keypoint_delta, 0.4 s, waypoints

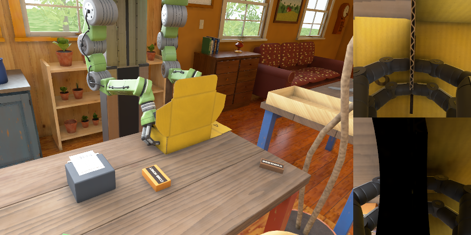R -34 520 858, 35 83 -44, 79 -1 62, 10, tips 18 -15 129, 18 12 128, -18 11 128, -18 -15 130. L 143 527 1022, 19 95 -25, -79 0 -61, 0, tips 18 6 130, 18 -8 130, -18 -5 129, -18 5 129. Base. Camera 538, 3 41 91, 100 -7 0

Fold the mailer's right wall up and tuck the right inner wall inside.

R494525508503497499496497493t500500500i500500501m500501501r500500500 L500503499499501501499501501t500482486i500529476m500526478r500474478 B500500500
